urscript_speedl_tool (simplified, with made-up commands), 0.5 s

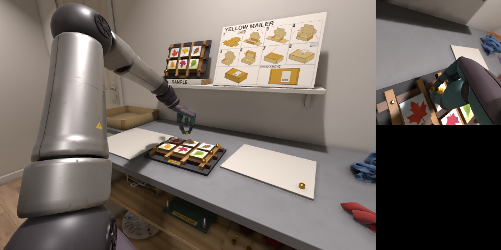R -7 251 718, 1 100 0, 98 -1 20, 3, tips 16 33 124, 16 58 125, 7 45 63, -10 42 56, -22 42 51. Base. Camera 1153, 0 30 96, 100 1 0

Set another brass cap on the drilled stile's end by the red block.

speedl(in_tool([0.096, -0.079, 0.042, -0.01, 0.01, -0.13]), a=5)
rq_move(255)
set_thumb([0.000, 0.000, 0.000])
set_index([0.000, 0.000, 0.000])
set_middle([0.000, 0.000, 0.000])
set_ring([0.000, 0.000, 0.000])
set_little([0.000, 0.000, 0.000])
set_base([0.000, 0.000, 0.000])
